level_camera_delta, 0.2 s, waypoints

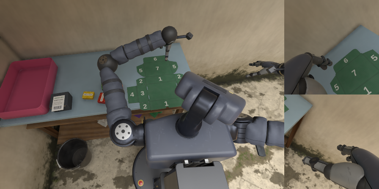R 616 679 518, 0 100 0, -5 0 100, 68, tips 77 51 107, 25 133 109, 4 135 117, -14 125 114, -31 107 101. L 120 639 688, 0 100 0, 5 0 -100, 96, tips 15 12 123, 24 -105 124, 6 -106 125, -10 -40 66, -21 -38 61. Base. Camera 972, -2 85 52, 100 2 0

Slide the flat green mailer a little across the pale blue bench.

R500500500500500500458t483547471i498495502m500506495r497511492l491514487 L500500500t500500500i500500500m500500500r500500500l500499499 B500500500
